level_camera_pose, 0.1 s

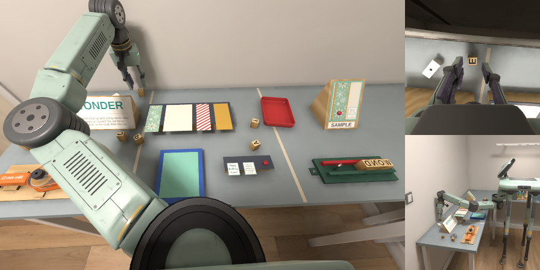R -271 388 580, -2 99 12, 99 0 12, 40. Base. Head -3 52. Camera 460, 0 79 62, 100 0 0
R432597395498599512599500512040 B500500500 E500500

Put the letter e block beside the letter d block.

R432602396499599512599500511040 E499499
